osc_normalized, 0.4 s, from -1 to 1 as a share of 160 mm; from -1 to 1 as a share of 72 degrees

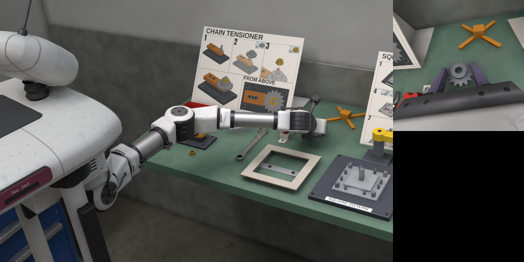R 1026 -156 24, 78 26 -57, 32 -95 1, 54. Base. Camera -322 -1034 1000, 58 63 -51, 68 -72 -12

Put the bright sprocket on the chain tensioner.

[-0.003, -0.001, -0.002, 0.000, 0.000, 0.000, 0.74, 0.000, 0.000, 0.000]
